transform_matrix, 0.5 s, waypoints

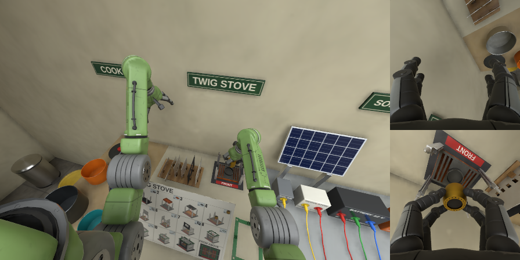R 619 -104 146, 22 11 -97, -44 90 0, 31, tips 19 -24 146, 18 23 146, -18 22 146, -18 -22 146. L 640 296 429, 45 8 -89, -71 64 -30, 126, tips 18 74 147, 18 -74 147, -18 -74 147, -18 74 147. Base. Camera 117 16 813, 73 13 -67, 18 -98 0
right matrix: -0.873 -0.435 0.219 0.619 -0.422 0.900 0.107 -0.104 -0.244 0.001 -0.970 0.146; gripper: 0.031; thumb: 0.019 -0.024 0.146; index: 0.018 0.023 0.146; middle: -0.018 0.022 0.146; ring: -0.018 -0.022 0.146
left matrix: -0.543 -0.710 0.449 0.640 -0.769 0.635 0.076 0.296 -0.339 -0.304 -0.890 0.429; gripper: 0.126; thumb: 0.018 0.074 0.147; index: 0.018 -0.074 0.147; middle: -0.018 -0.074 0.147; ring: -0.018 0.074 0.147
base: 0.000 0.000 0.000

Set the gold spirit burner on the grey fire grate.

right matrix: -0.876 -0.437 0.202 0.619 -0.427 0.899 0.096 -0.105 -0.224 -0.002 -0.975 0.085; gripper: 0.016; thumb: 0.019 -0.011 0.141; index: 0.018 0.004 0.139; middle: -0.018 0.004 0.139; ring: -0.018 -0.004 0.139
left matrix: -0.543 -0.710 0.449 0.640 -0.769 0.635 0.076 0.295 -0.339 -0.304 -0.890 0.429
